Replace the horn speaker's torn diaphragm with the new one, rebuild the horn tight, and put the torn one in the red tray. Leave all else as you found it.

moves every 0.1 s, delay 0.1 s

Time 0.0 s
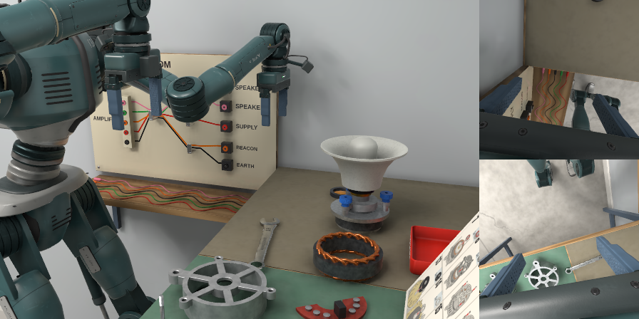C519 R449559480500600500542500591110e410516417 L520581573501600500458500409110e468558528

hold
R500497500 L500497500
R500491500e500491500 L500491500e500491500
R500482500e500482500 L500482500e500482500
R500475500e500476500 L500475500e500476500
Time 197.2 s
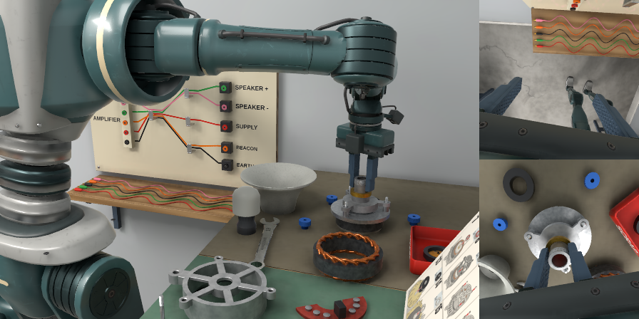C519 R561601498500600500568500427029e542523429 L385562602500600501586500449110e425539546

hold
R500503499
R500503498500500500500
R500503499
R499503500
R498503500
hold
R497503501
R496503502
R496503503
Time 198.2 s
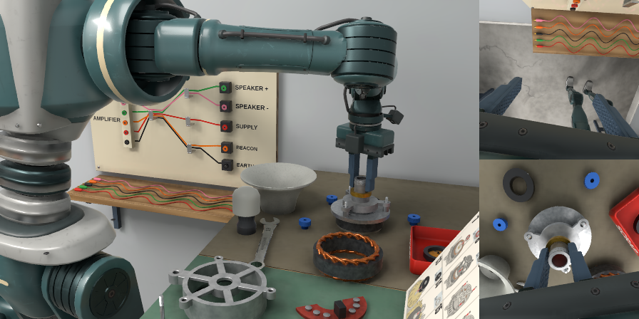C519 R561601498500600500568500427028e542523429 L386562602500600501586500449110e425539546

R496503503500499501500
R495503504
R495503505
R494503507
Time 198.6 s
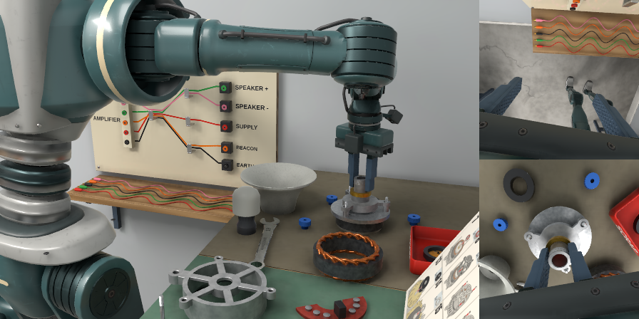C519 R561601498501600500568499427029e542523429 L386562602500600501586500449110e425539546

R496503506
R497503504500500501500
R499502501500501501500
R500502501
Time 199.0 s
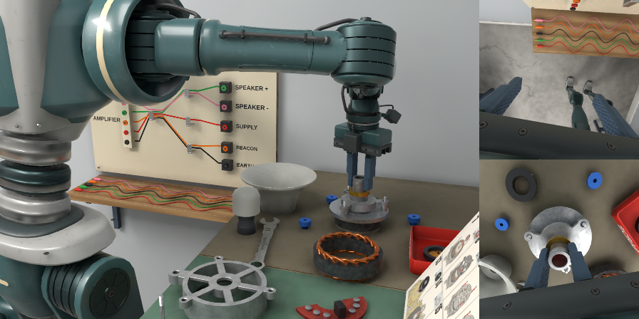C519 R560601499501600500568499427029e542523430 L385562602500600501586500449110e425539546

hold
hold
R500500500500500500515
hold
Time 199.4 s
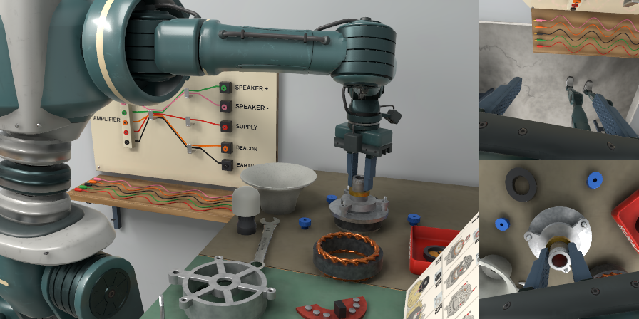C519 R560601499500600500568500427028e542523430 L385562602500600501586500449110e425539546

hold
hold
R500498500500501500500
R500486500500505500500
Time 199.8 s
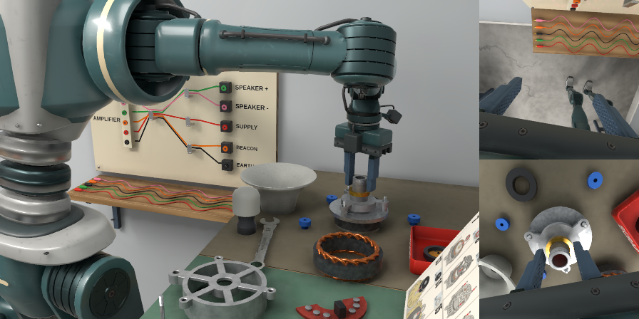C519 R560601499500600500568500427043e542523430 L385562602500600501586500449110e425539546

R499471500500511500491
R494460500500523500500
R487461499500534500500
R476488497500540500500
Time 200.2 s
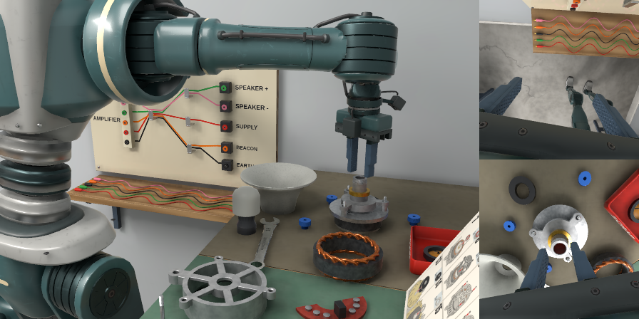C519 R559591499500600500555500416034e541521427 L386562602500600501586500449110e425539546

R466519495500541500500
R461538495500541501500
R462541495500542501500
R463541495500542500500
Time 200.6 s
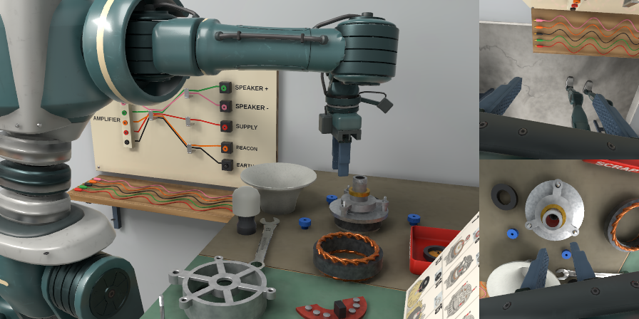C519 R547594497500600500501500400034e541522424 L386562602500600501586500449110e425539546

R465541496501541500500e501508508
R473539497501541500500
R482535498500538501500
R491523498500525501500
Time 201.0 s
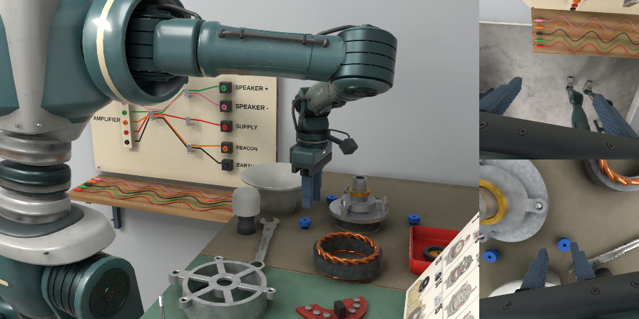C519 R533610495500600500445501416034e541526427 L385562602500600501586500449110e425539546

R497509499500510500500
R500500500
hold
hold
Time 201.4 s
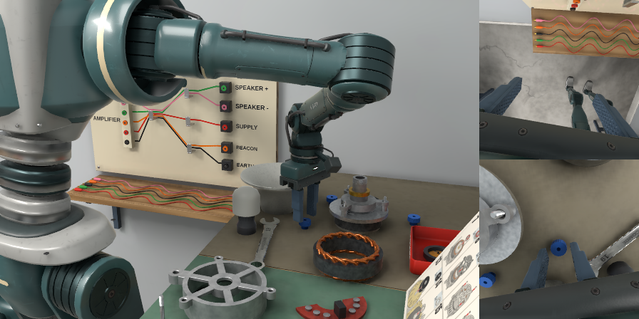C519 R531616495500600500428500431034e541528428 L386562602500600501586500449110e425539546

hold
R501507500
R501514500
R500513500
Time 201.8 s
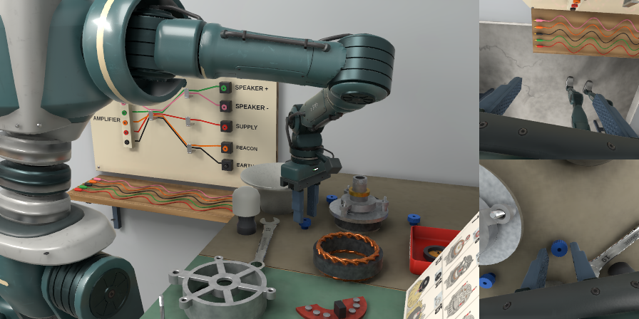C519 R531618495500600500428500431034e541528429 L385562602500600501586500449110e425539546

R500506501
R500502501
hold
hold
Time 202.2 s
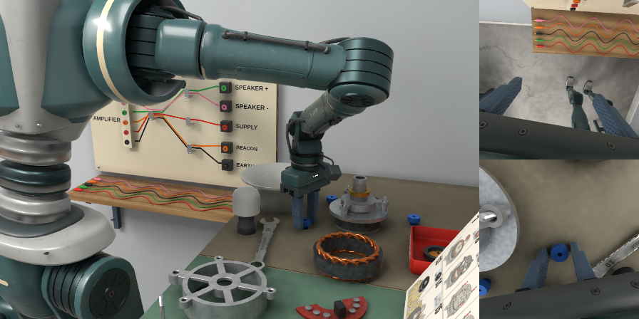C519 R531621495500600500428500431034e541530430 L385562602500600501586500449110e425539546

R500500500500500500486
hold
hold
hold
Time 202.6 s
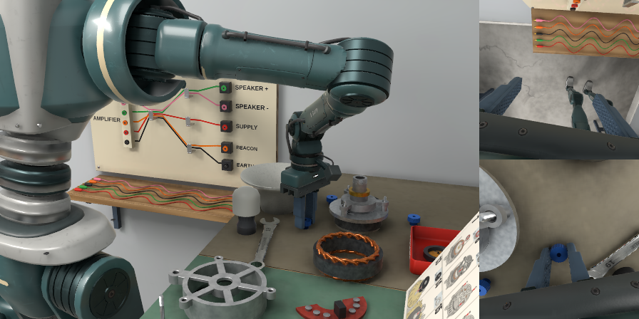C519 R531621495500600500428500431025e541530430 L386562602500600501586500449110e425539546

hold
R500500500500500500494
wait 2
R500493500500486500500
R500486500500471500500
R500484500500458500500
R500486499500450500500e500493495
